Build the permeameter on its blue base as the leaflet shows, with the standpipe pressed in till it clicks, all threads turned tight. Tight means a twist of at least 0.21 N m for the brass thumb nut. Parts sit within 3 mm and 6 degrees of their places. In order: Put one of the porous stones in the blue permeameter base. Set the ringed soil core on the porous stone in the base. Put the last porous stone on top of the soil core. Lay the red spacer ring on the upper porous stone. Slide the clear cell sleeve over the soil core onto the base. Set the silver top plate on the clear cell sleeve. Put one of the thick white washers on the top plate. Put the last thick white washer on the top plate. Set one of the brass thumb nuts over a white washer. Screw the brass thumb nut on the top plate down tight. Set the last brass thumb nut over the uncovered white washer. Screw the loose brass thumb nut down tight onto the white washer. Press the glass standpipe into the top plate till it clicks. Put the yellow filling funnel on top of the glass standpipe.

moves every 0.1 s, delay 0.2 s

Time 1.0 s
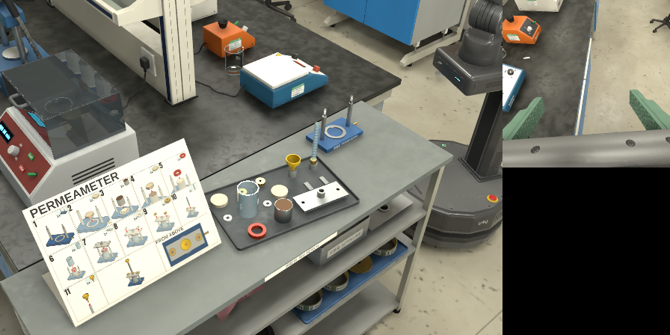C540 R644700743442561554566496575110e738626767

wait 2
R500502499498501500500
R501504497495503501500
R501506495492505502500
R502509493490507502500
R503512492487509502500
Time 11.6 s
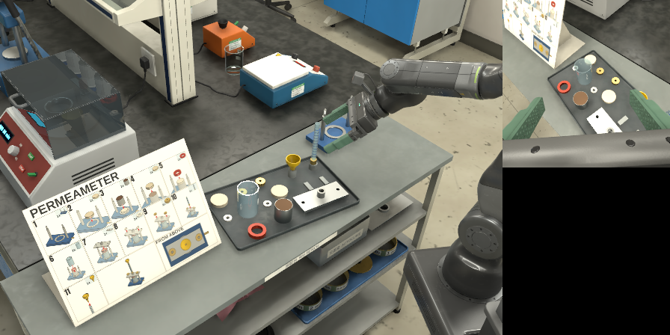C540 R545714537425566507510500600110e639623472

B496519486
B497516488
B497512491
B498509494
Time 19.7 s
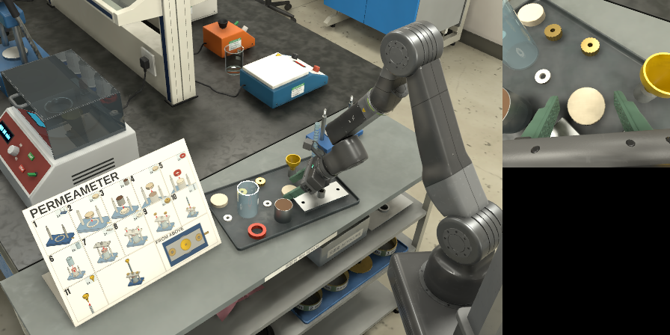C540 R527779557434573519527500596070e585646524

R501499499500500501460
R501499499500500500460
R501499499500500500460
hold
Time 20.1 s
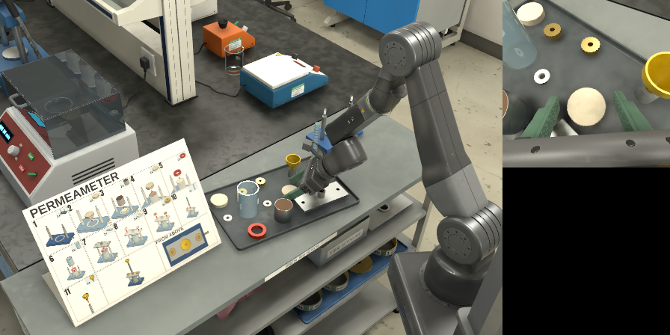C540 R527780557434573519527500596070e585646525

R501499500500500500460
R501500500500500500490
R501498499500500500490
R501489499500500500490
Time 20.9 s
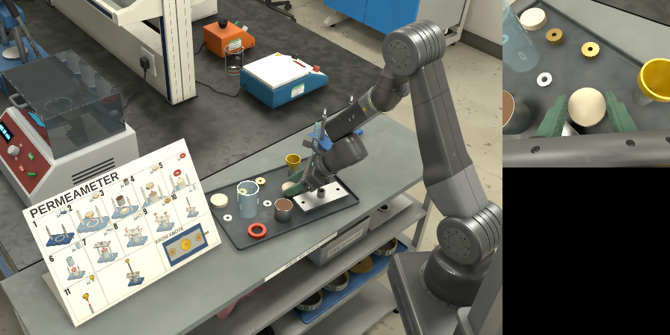C540 R528774557434573519527500596048e589642520

R545491528500506500500
R546492528500507500500
R547492529500507500500
R546492530500506500500
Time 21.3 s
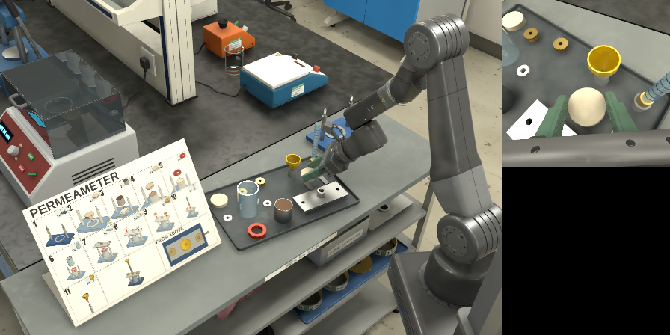C540 R546770568436573525536500593048e600639522

R544493532500506500500
R540493536500507500500
R536494540500508500500
R530495545501507499500
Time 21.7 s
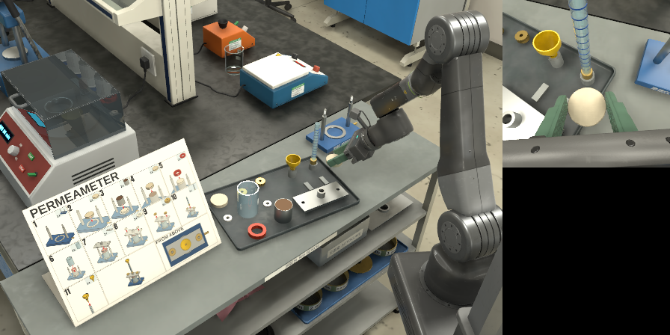C540 R565766582438572530544501590048e610638525

R524496548501507499500
R517498550500507500500
R512499549500507500500
R508499539501505500500
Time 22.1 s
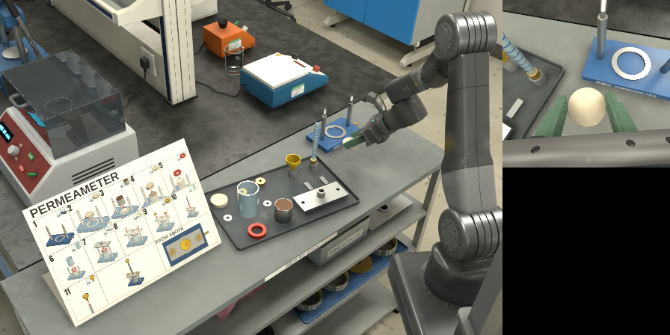C540 R577765602442573537554500584048e614642532

R505498527501503500500
R502498513501502500500
hold
hold
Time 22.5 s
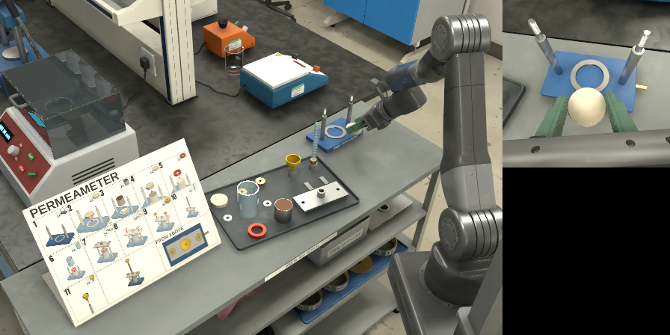C540 R581764618444573540559500581048e615646537

hold
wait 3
R499500499
hold
hold
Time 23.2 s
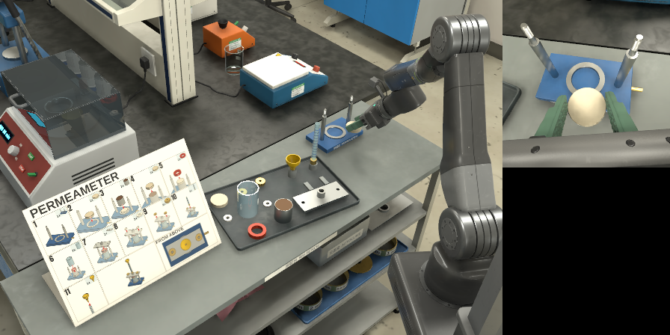C540 R580765618445573541559500581048e614646537

hold
R492499505
R483500512
R476501517
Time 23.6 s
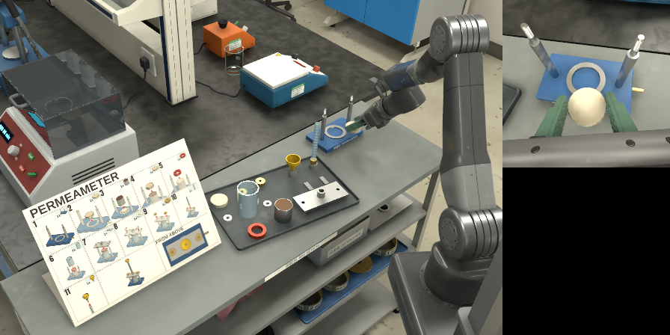C540 R579765619444572541559500581048e614647538

R474503517500500500500
R480509513
R488515508
R495517503
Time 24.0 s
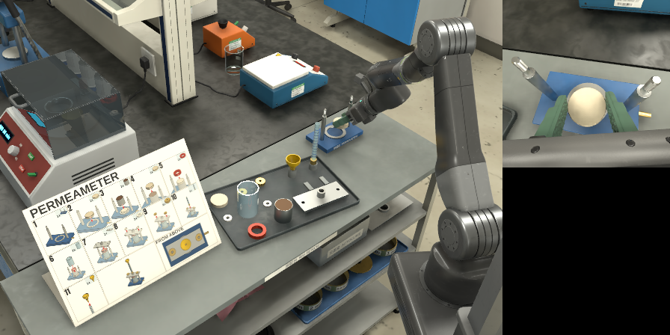C540 R569767626445573540559500581048e607651542

R499517500
R501513499
R501509499
R501504499
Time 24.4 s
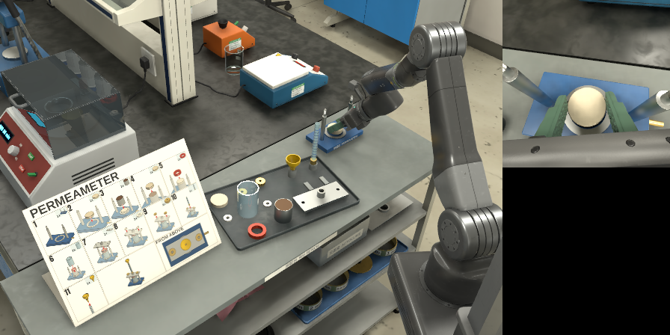C540 R568774627445573541559500581048e606656547

hold
hold
R500500499500500500511
hold
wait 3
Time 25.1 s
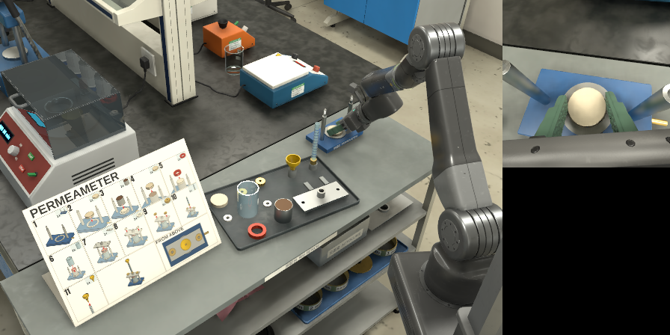C540 R568775627445573541559500581048e606656547

hold
R503495497
R508488494
R510484483500498500500
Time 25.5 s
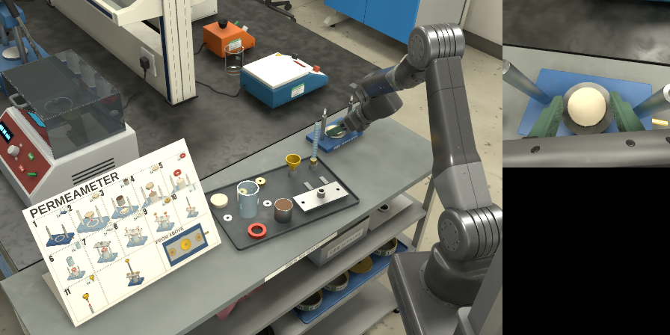C540 R568775626445573541559500581059e606656547

R508485467500495500500
R505490456500492500500
R501495449500491500500
R497499447500490500511
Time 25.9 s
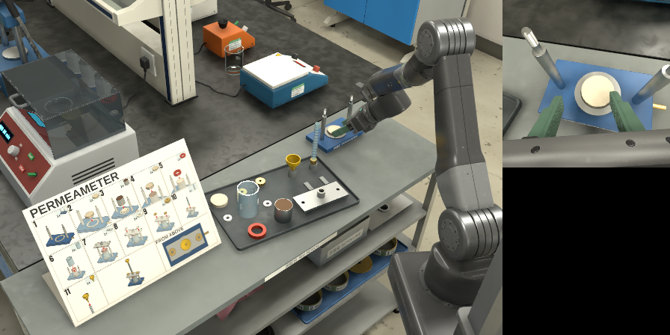C540 R571770614442573537554500584059e610649540

R493499446499489500500
R489498447499489500500
R485497448500489500500
R480497449500488500500
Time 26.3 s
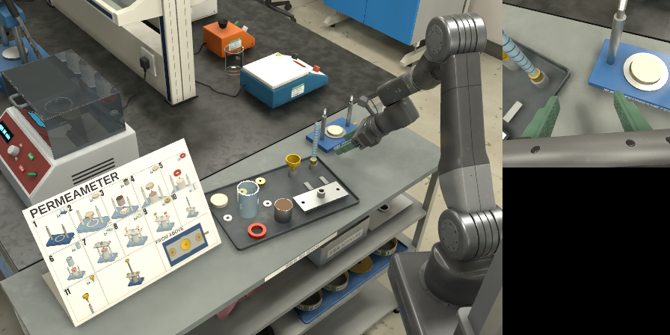C540 R568769592437573528540500591070e610643532

R475497451499488500500
R472496454499489500500
R470495456500489500500
R469494456500489500500
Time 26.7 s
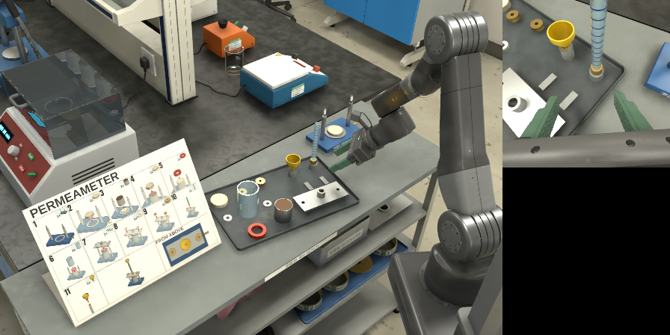C540 R558768571434573517525500597070e606639524

R468494457500490500500
R468494457500490500500
R469495457500489500500
R469495458499489500500
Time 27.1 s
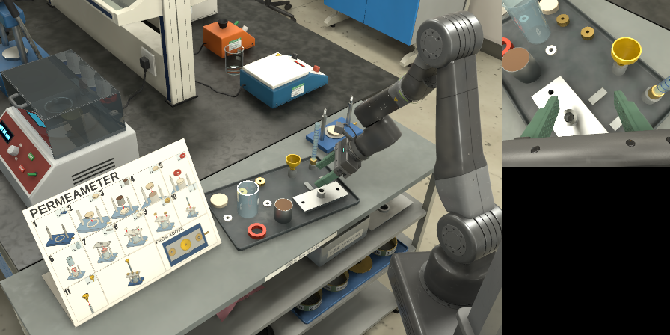C540 R544766553432573507510499600070e599636515

R470494459499490500500
R474495464500491500500
R481496473500493501500
R489498485
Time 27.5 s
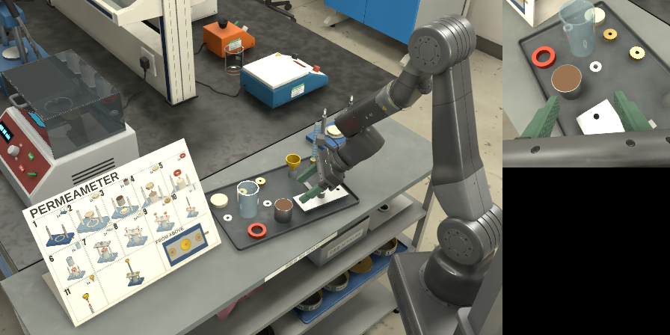C540 R531764536433574497495500600070e594634506

R497499494
R500499498500499500500
hold
R501499500
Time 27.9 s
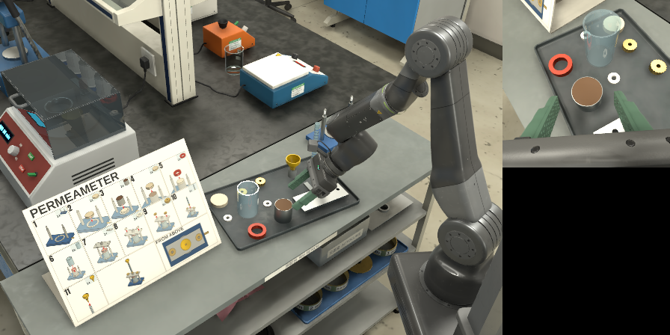C540 R528763532432573494491500600070e592634505

hold
hold
hold
R502500500
hold
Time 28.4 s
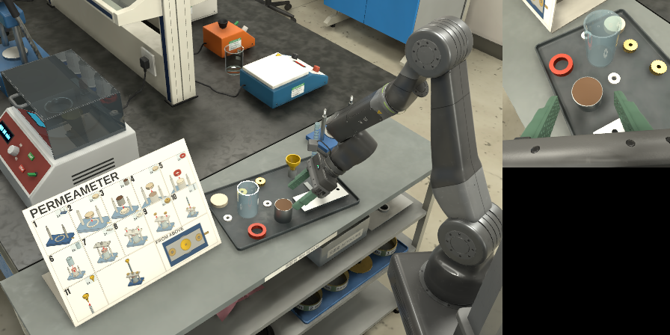C540 R528763532432573494491500600070e592634505

hold
R501499500
hold
R500500500
R495507499
R489515499
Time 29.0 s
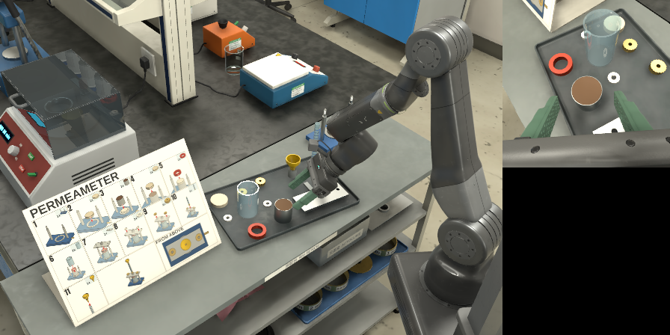C540 R528763532432573494491500600070e592634505

R485522499
R483523499
R487519498500501500500
R491513498
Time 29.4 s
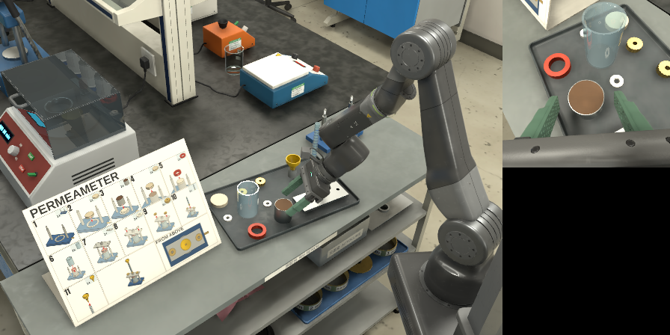C540 R522772532432574494491500600070e584640511

R496506499
hold
hold
hold
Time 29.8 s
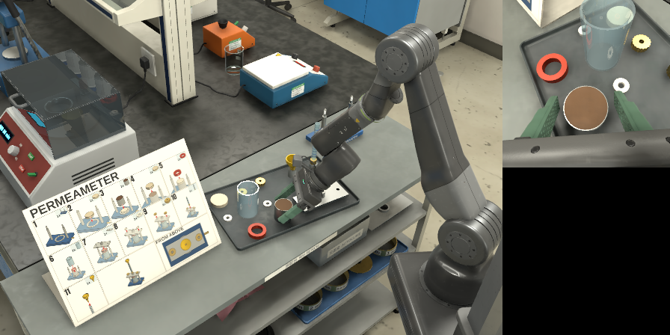C540 R520776531433574494492500600070e580643513

R501499499500500500460
R501499499500500500460
R501499500500500500460
R501499500500500500460
R501499500500500500490
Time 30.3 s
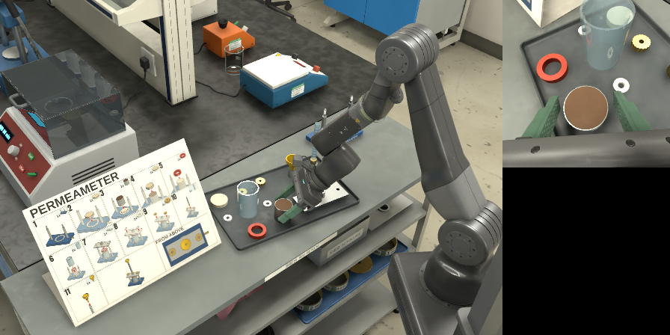C540 R520776531433574494492500600049e580642513

R501499499500500500490
R501498499500500501490
R502489500
R507479501500501500500
R521475505500505500500
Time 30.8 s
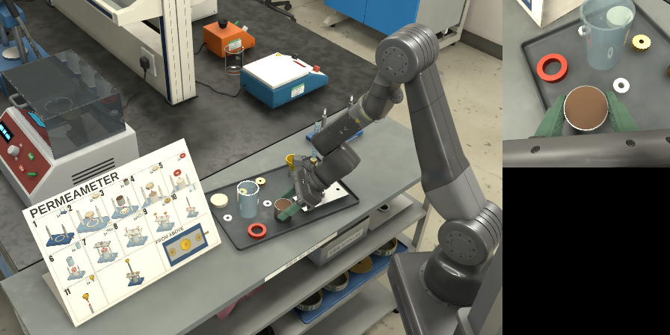C540 R520775531432573494492500600049e581642512

R536476510500509500500
R546479517500511500500
R548483521500512500500
R545487528500513500500
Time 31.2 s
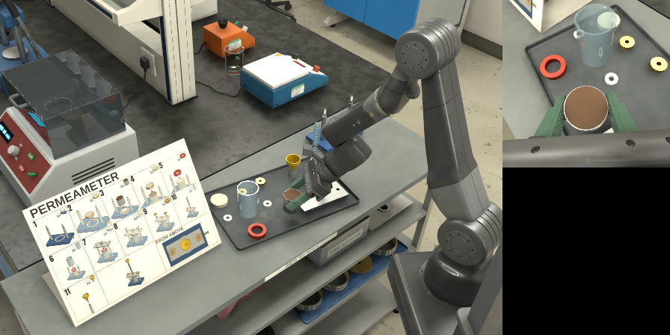C540 R530765535432573500501500600049e594634506

R542488534500513500500
R539489540500513500500
R536490543501513500500
R533491546501513499500
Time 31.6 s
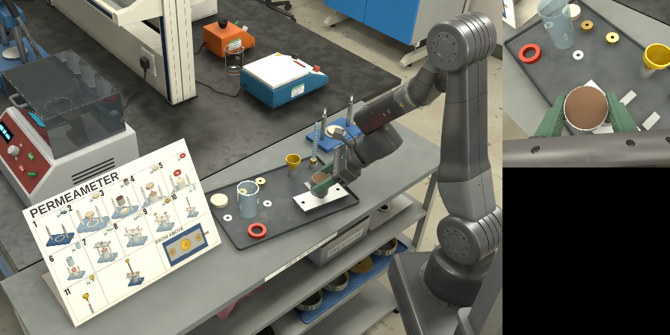C540 R549760547433573512519501598049e606630505

R532492547500513499500
R529493549500513500500
R527495550500513500500
R524498552501514500500
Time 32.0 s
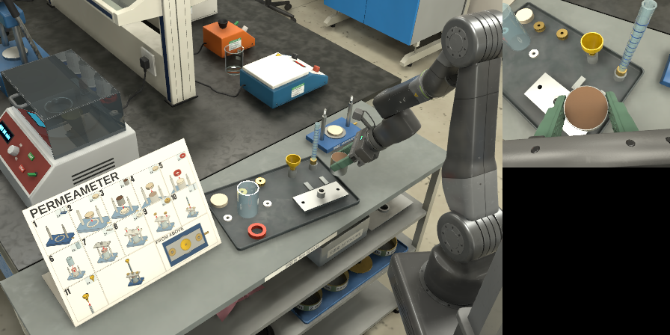C540 R563756567437574525537501593049e612631508

R521501553501514500500
R517504554500513500500
R514506555500513500500
R511508555501513500500
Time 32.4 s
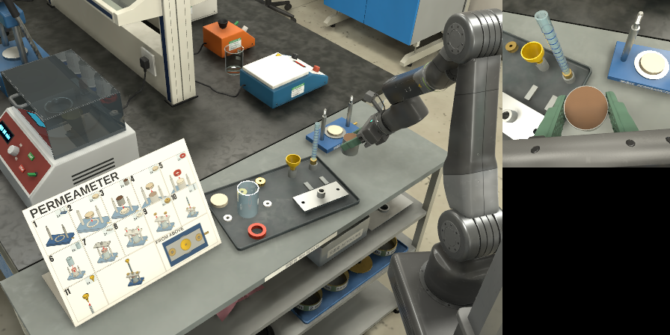C540 R573756589443573537555500584049e613634518

R509509551501512500500
R506508540501510500500
R504505528501507500500
R502501514
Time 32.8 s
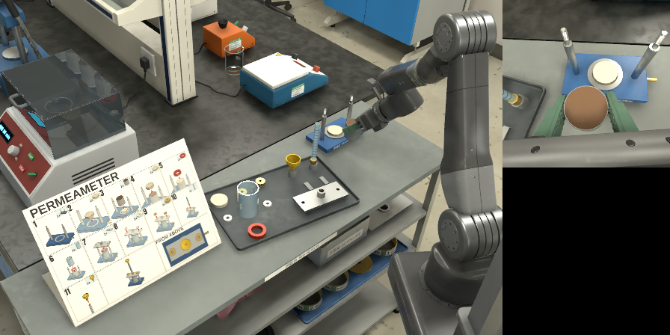C540 R577760611450574546568501573049e611641530

R501500504500501500500
hold
hold
hold
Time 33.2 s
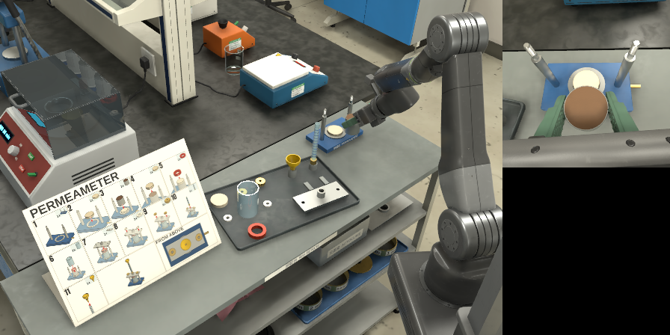C540 R578761617452573548572500570049e611643532

hold
R500498499
R499498499
hold
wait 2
